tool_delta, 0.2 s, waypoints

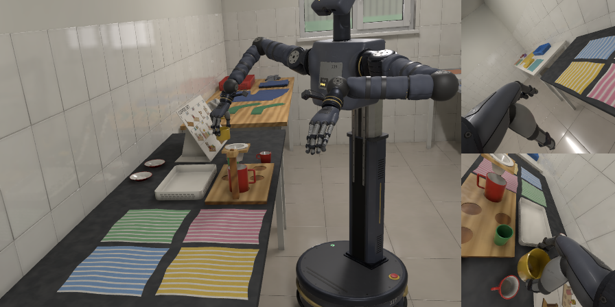R -82 539 2031, 1 100 1, -64 1 -77, 61, tips 16 9 125, 24 85 125, 7 85 125, -10 43 56, -22 42 51. L 231 423 1291, -14 97 -22, 51 26 82, 96, tips 15 12 123, 21 -104 125, 4 -106 126, -13 -106 122, -28 -104 102. Base. Camera 706, -3 31 95, 100 8 0

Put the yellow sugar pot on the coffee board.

R526533500499500500485t501518498i499492499m500490498r500500500l501500500 L500500500500500500499t500500500i500498500m500500500r500501500l500499499 B500500500
